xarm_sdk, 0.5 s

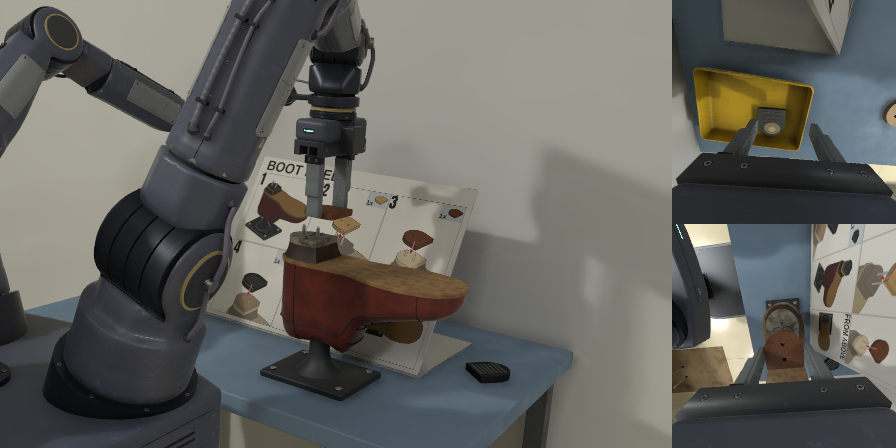R 403 -189 253, 0 0 -100, 100 -3 0, 55. L 595 216 83, 0 0 -100, -100 3 0, 74. Base. Camera -563 -766 470, 85 49 -21, 51 -86 6
right.set_servo_cartesian([403.4, -189.4, 252.9, 179.8, 0.0, 88.4])
right.set_gripper_position(422)
left.set_servo_cartesian([595.3, 215.6, 83.1, -180.0, 0.0, -91.4])
left.set_gripper_position(571)
base.move(0.0, 0.0, 0.0)

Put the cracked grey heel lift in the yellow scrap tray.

right.set_servo_cartesian([403.8, -308.9, 286.6, 179.9, 0.0, 88.3])
right.set_gripper_position(317)
left.set_servo_cartesian([528.5, 132.7, 169.1, -180.1, 0.0, -91.4])
base.move(-0.1, -0.1, 0.0)
